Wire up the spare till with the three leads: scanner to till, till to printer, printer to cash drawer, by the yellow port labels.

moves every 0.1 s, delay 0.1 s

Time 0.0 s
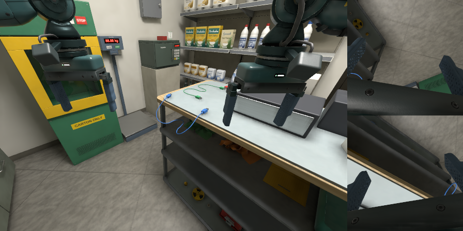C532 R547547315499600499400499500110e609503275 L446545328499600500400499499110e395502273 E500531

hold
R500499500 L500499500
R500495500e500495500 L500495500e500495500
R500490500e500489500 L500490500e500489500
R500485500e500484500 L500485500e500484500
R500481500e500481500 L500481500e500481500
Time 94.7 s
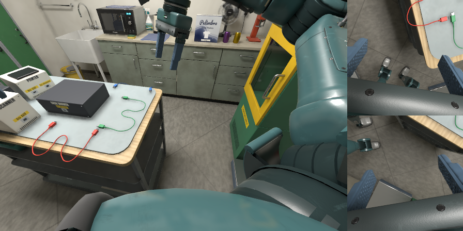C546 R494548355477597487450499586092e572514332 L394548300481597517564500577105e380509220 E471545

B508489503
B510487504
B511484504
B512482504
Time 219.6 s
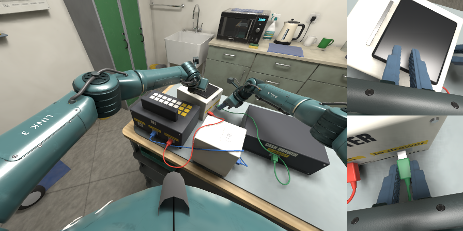C545 R566627390463586534568500573017e598561300 L533599394533572561588500452014e460546311 E500545

R497501505501500501500
R495501506
R493501509502500501500
R491501511
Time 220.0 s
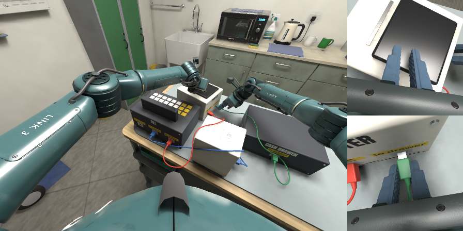C545 R565627391462586534568500574017e597562301 L533599394533572561588500452014e460546311 E500545

R491501510502501502500
R491501511
R491501511
hold
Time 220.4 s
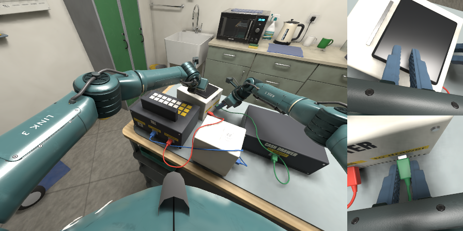C545 R564627392462586534568501573017e595562302 L533599395533572561588501452014e460546311 E500545

hold
hold
R493501508502500501500
hold
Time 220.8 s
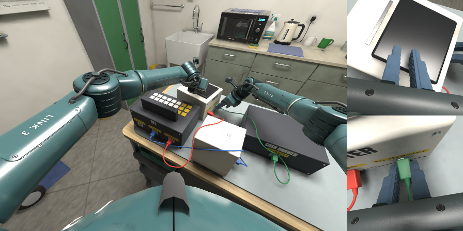C545 R564627392462586535568501573017e595562302 L533599394533572561588500452014e460546311 E500545

R496501506
R498501504501500501500
R500501502
R502501501500500500500
